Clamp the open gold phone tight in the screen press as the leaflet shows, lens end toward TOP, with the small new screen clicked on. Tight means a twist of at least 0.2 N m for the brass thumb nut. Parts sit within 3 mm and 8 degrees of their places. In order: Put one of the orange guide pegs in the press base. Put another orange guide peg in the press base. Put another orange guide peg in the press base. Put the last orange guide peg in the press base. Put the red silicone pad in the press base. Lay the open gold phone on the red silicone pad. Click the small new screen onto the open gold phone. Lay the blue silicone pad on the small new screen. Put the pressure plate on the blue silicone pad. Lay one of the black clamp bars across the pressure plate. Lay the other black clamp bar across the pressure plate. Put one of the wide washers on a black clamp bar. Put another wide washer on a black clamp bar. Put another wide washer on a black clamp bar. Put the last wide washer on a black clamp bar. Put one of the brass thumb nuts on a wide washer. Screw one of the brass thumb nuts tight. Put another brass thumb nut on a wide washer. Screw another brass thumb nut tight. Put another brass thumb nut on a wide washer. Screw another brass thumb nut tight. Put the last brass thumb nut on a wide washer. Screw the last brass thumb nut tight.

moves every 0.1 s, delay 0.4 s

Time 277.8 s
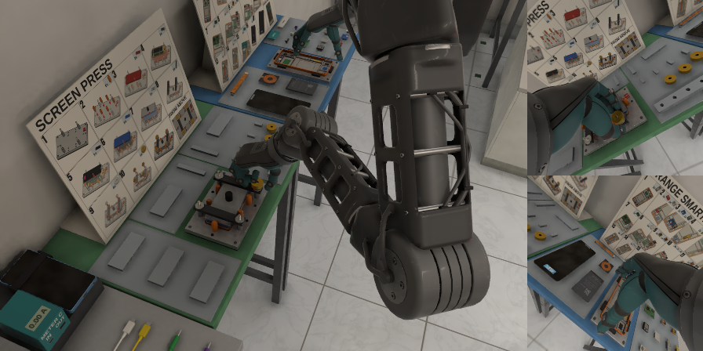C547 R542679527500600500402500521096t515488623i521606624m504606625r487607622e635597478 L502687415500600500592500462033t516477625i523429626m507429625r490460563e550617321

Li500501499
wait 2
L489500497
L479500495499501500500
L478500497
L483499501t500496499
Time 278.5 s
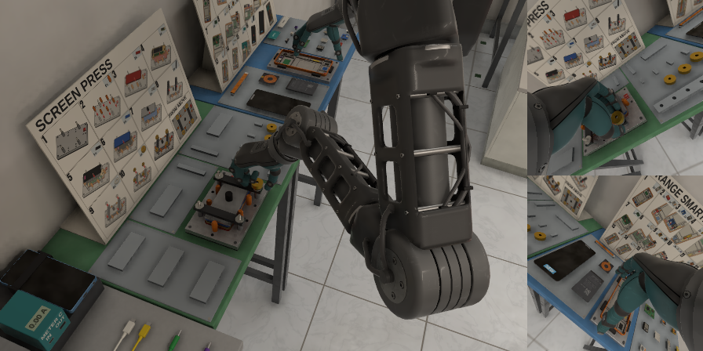C547 R542679527500600500402500521096t515488623i521606624m504606625r487607622e635597478 L502687416500600500592500462033t515477625i523430625m507429625r490460566e550617321

L490500507
L492500511t502495499
L497500513t502497500
L500500513t504497500
L505500513
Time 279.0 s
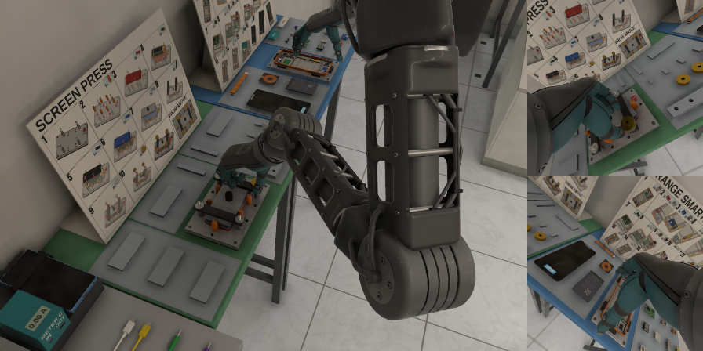C547 R542679527500600500402500521096t515488623i521606624m504606625r487607622e635597478 L495687414500600499592499461035t513480625i523430625m507429625r490460566e546617321

L509500511t506501501e502505507
L513501508t506503501
L514501503t505506501
L514502498t502507501
L511501494t499507501
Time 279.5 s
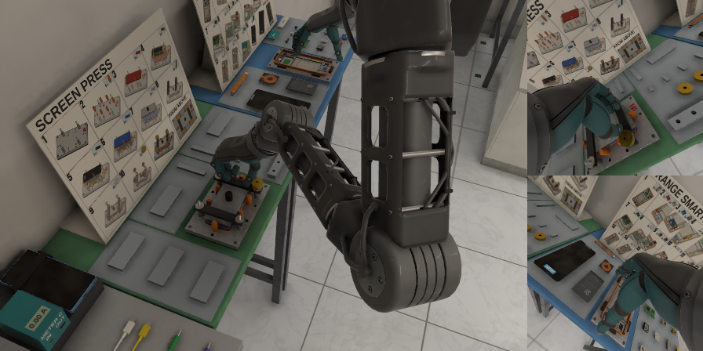C547 R542679527500600500402500521096t515488623i521606624m504606625r487607622e635597478 L492687420500600499592499461028t512472623i523430625m507429625r490460566e546622326

L507501488500500500500
L502501483t496507501
L495501481t494506501
L489501483t491504500
L485500490t490499499
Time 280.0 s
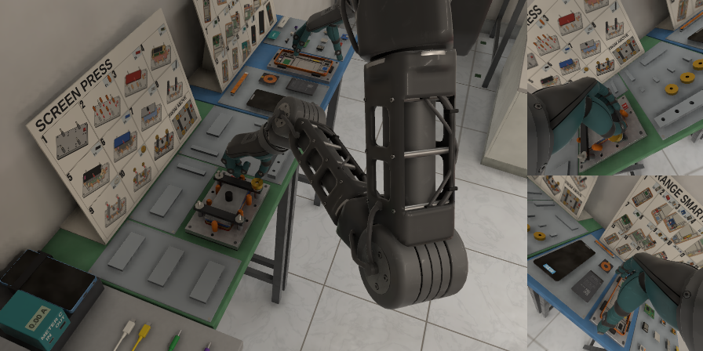C547 R542679528500600500402500521096t515488623i521606624m504606625r487607622e635597478 L498687422500600499592499461028t520473624i523430625m507429625r490460566e548622326

L485499498t492494499
L489499506t496494499
L493500509t499494500
L496500512t502496500
L499500512t505496500
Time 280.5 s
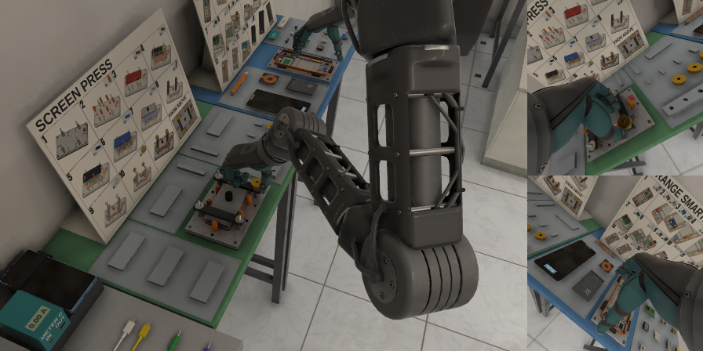C547 R542679527500600500402500521096t515488623i521606624m504606625r487607622e635597478 L496687414500600499592499461039t514484625i523430625m507429625r490460566e547617321

L504500513t507498500
L509500510t507500500
L513501508t508502501
L515501504t507505501
L515502499t505507501
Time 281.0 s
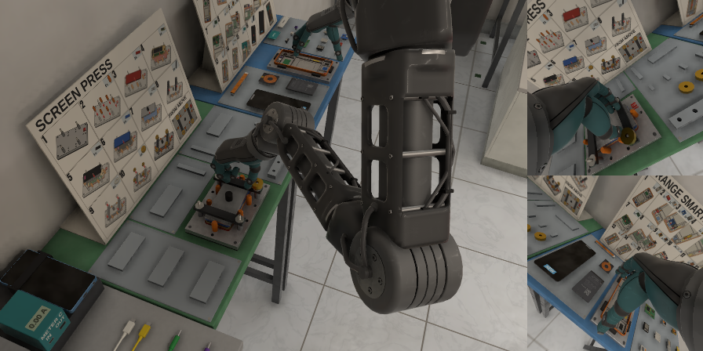C547 R542679527500600500402500521096t515488623i521606624m504606625r487607622e635597478 L492687419500600499592500461030t509475624i523430625m507429625r490460566e545621325

L512501494t502508501
L507501488t499508501e500491488
L501500484t497506501e496488485
L495501482t495505501
L489501483t492502501
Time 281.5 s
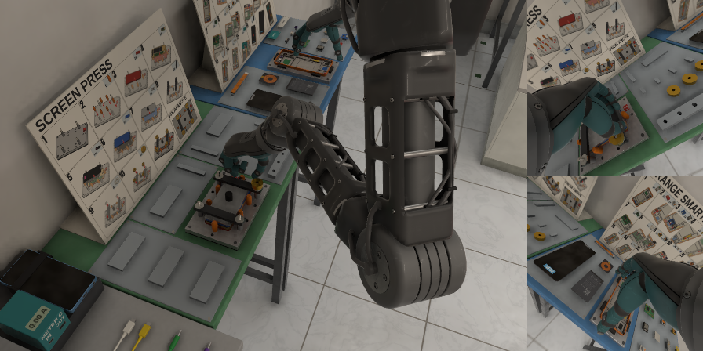C547 R542679527500600500402500521096t515488623i521606624m504606625r487607622e635597478 L497687422500600499592500461027t519472623i523430625m507429625r490460566e548622327

L485500490t490498500
L485499498t491493499
L489500506t496492499
L493500510t499493499
L496500512t501495499
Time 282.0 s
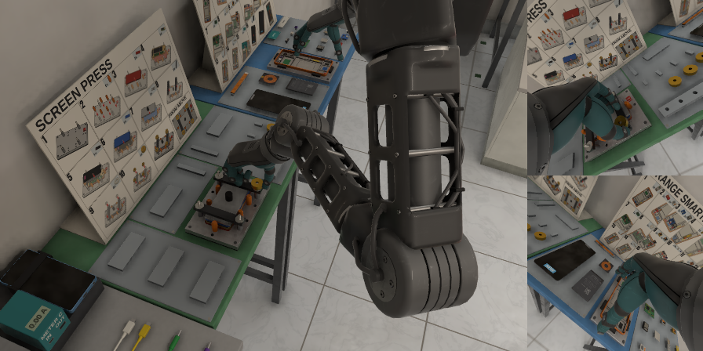C547 R542679527500600500402500521096t515488623i521606624m504606625r487607622e635597478 L498687415501600499592499461040t520485625i523430625m507429625r490460566e547617321

L499499513t503496500
L505500512t505498500
L508500510t505500501
L512501507t506503501
L514501504t506505501
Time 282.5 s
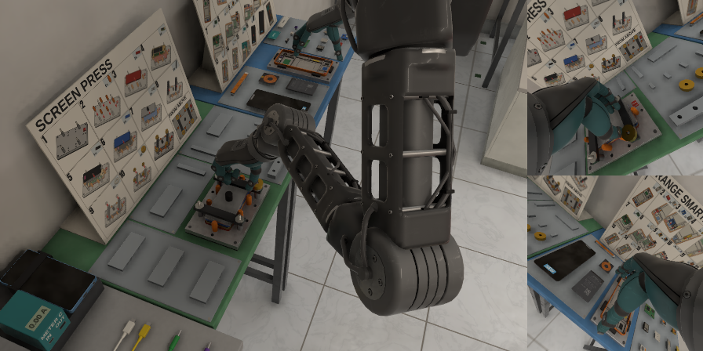C547 R542679527500600500402500521096t515488623i521606624m504606625r487607622e635597478 L492687417500600499592500461031t509476624i523430625m507429625r490460566e545620324

L514502499t505507501
L512502494t503509501
L508501487t500510501
L503501482t497510501
L495501481t494509501
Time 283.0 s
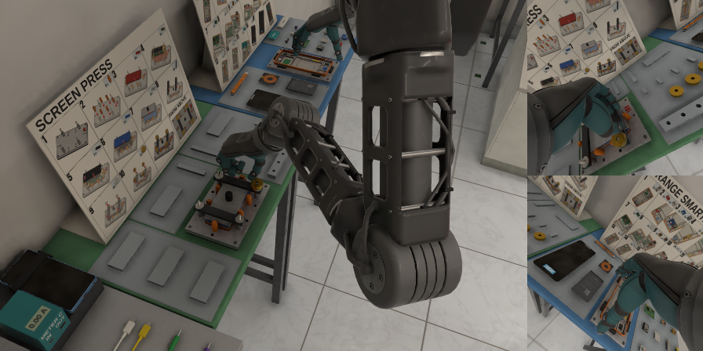C547 R542679527500600500402500521096t515488623i521606624m504606625r487607622e635597478 L496687422500600499592500461025t515470623i523430625m507429625r490460566e547622327

L489501483t492505501
L485500490t491499500e489495493
L485499498t493494500e489500498
L489500505t496494499
L493500509t499493499
